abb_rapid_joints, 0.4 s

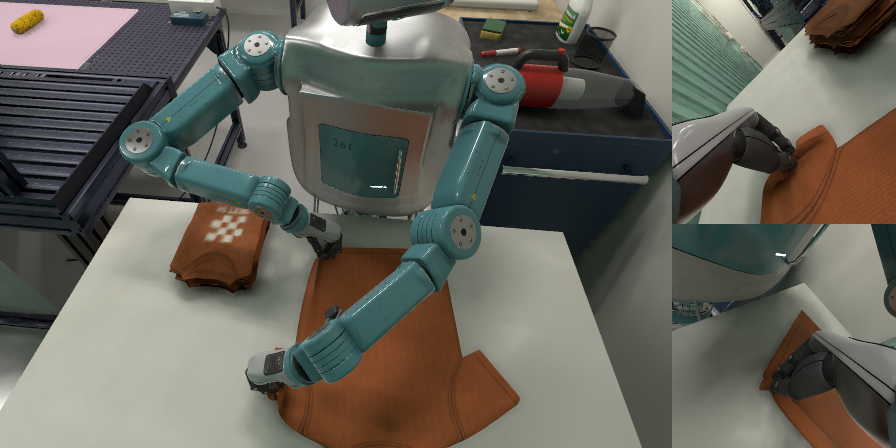R joints 76 40 -91 126 77 -53 -22, 312 -40 16, 1 0 -100, -24 97 0, 0, tips 15 38 125, 21 50 125, 6 49 125. L joints 76 -4 -56 37 75 -63 -50, 620 -44 16, 0 -1 -100, -24 97 -1, 0, tips 15 -40 126, 22 -52 126, 2 -49 126. Torso joints 242. Base. Camera 814 117 751, -62 -16 -77, -27 96 1
T_ROB_R: MoveAbsJ [75.7,40.1,-91.1,126.3,77.2,-52.7,-21.9], vmax, fine, tool0;
T_ROB_R: g_MoveTo 0.0;
T_ROB_R: Set_thumb [14.8,37.9,125.3];
T_ROB_R: Set_index [21.0,49.8,125.5];
T_ROB_R: Set_middle [6.2,49.2,124.9];
T_ROB_L: MoveAbsJ [76.3,-3.8,-56.1,36.7,75.4,-62.9,-49.5], vmax, fine, tool0;
T_ROB_L: g_MoveTo 0.0;
T_ROB_L: Set_thumb [14.7,-39.7,125.5];
T_ROB_L: Set_index [21.8,-52.1,125.7];
T_ROB_L: Set_middle [2.5,-48.5,125.7];
Set_torso [242.5];
Set_base [0.0,0.0,0.0];

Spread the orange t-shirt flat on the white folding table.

T_ROB_R: MoveAbsJ [75.8,39.7,-91.3,126.0,77.3,-53.3,-21.5], vmax, fine, tool0;
T_ROB_R: Set_thumb [19.7,73.9,107.7];
T_ROB_R: Set_index [18.9,27.6,114.3];
T_ROB_R: Set_middle [5.1,39.2,119.4];
T_ROB_L: MoveAbsJ [76.3,-3.8,-56.1,36.6,75.3,-63.0,-49.5], vmax, fine, tool0;
T_ROB_L: Set_thumb [19.7,-75.8,107.6];
T_ROB_L: Set_index [18.8,-31.0,115.2];
T_ROB_L: Set_middle [5.4,-36.6,119.0];
